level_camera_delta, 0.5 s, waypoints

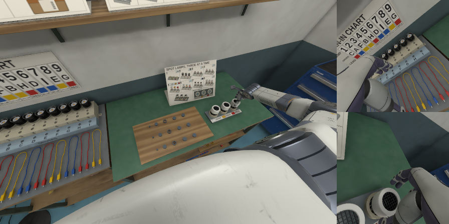R 517 648 559, 1 100 0, 48 -1 88, 74, tips 14 1 124, 24 90 125, 6 90 125, -10 40 61, -22 40 55. L -571 345 89, 0 100 0, 37 0 -93, 96, tips 15 12 123, 21 -106 124, 4 -106 125, -13 -107 122, -28 -104 102. Base. Head -22 55. Camera 746, 0 82 57, 100 0 0

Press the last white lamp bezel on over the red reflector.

R494433488500500500496t500503501i500500500m500500500r500500504l501499504 L500500500 B500500500 E500500
